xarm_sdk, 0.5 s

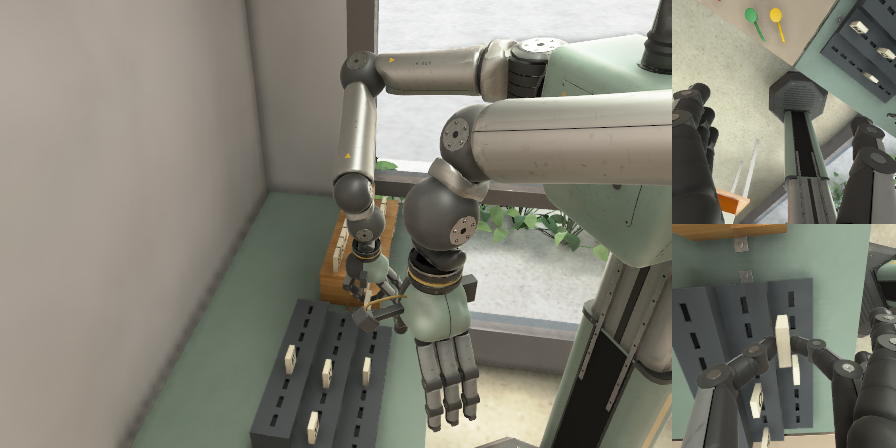R 384 -280 946, -8 -13 -99, -87 49 0, 6, tips 0 -13 144, 23 82 144, 0 11 146, -23 79 145. L 478 164 1250, 0 0 -100, 0 -100 0, 126, tips 0 76 145, 23 -74 147, 0 -74 147, -23 -74 147. Base. Camera 712 567 1796, -24 -78 -58, -95 31 -2
right.set_servo_cartesian([384.3, -279.6, 946.0, 179.7, -8.4, -119.1])
right.set_gripper_position(42)
right.move_thumb(0.0, -13.0, 144.0)
right.move_index(23.0, 82.0, 143.7)
right.move_middle(0.0, 10.9, 145.8)
right.move_ring(-23.0, 78.9, 144.9)
left.set_servo_cartesian([477.8, 164.3, 1250.1, -180.0, 0.1, 0.0])
left.set_gripper_position(850)
left.move_thumb(0.0, 75.7, 144.9)
left.move_index(23.0, -74.1, 146.5)
left.move_middle(0.0, -74.1, 146.5)
left.move_ring(-23.0, -74.1, 146.5)
base.move(0.0, 0.0, 0.0)

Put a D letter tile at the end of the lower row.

right.set_servo_cartesian([327.0, -394.2, 957.0, 179.6, -8.6, -119.1])
right.set_gripper_position(0)
right.move_thumb(0.0, -1.0, 138.8)
right.move_middle(0.0, -9.4, 136.0)
right.move_ring(-23.0, 78.1, 145.3)
left.set_servo_cartesian([477.8, 163.9, 1250.2, -180.0, 0.1, 0.0])
base.move(0.0, -0.1, 0.0)
